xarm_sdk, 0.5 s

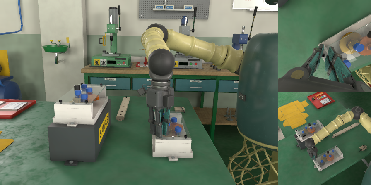R 622 261 943, -1 0 -100, -81 -58 0, 16. Base. Camera 761 1029 1271, -9 -97 -25, -100 8 2
arm.set_servo_cartesian([622.4, 260.8, 942.8, 179.8, 0.4, -54.4])
arm.set_gripper_position(122)
base.move(0.0, 0.0, 0.0)

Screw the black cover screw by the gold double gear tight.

arm.set_servo_cartesian([625.8, 268.9, 941.3, 180.0, 0.0, 4.7])
